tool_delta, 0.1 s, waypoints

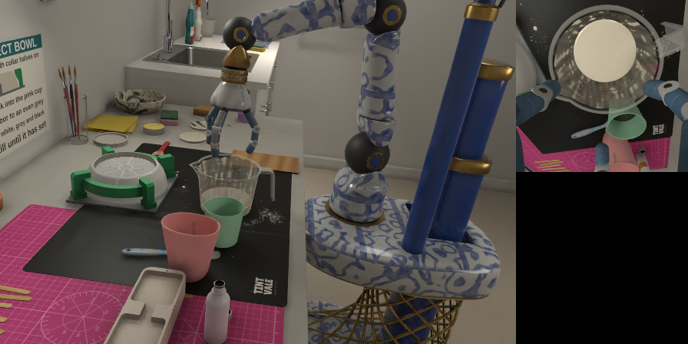R -39 373 954, -5 99 -13, 67 -6 -74, 100, tips 0 -58 147, 50 29 147, -50 29 146. Base. Camera 549, 4 41 91, 99 -10 0

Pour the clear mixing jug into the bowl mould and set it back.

R514497500504510478501t500500500i500500500m500500500 B500500500
